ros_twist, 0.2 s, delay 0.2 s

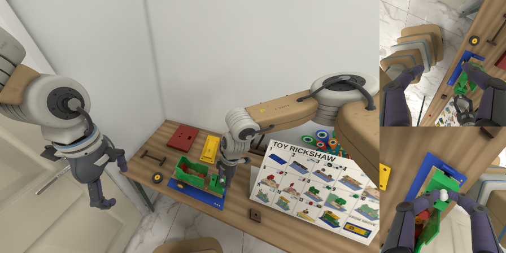R 340 -180 885, -1 0 -100, -100 0 1, 9, tips 0 -12 145, 0 14 146. L 270 151 1096, 0 -1 -100, 100 -8 1, 65, tips 0 42 146, 0 -40 147. Base. Head -7 41. Camera 103 -11 1413, 75 -9 -66, -12 -99 0

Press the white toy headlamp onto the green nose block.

right_twist: {linear: {x: 0.002, y: 0.000, z: -0.015}, angular: {x: 0.00, y: 0.00, z: 0.00}}
right_gripper: {position: 0.000}
right_thumb: {thumb_x: 0.000, thumb_y: 0.000, thumb_z: 0.000}
right_index: {index_x: 0.000, index_y: 0.000, index_z: 0.000}
left_twist: {linear: {x: 0.000, y: 0.000, z: 0.000}, angular: {x: 0.00, y: 0.00, z: 0.00}}
left_gripper: {position: 0.066}
left_thumb: {thumb_x: 0.000, thumb_y: 0.000, thumb_z: 0.000}
left_index: {index_x: 0.000, index_y: 0.000, index_z: 0.000}
cmd_vel: {linear: {x: 0.000, y: 0.000}, angular: {z: 0.00}}
head: {pan: 0.00, tilt: 0.00}
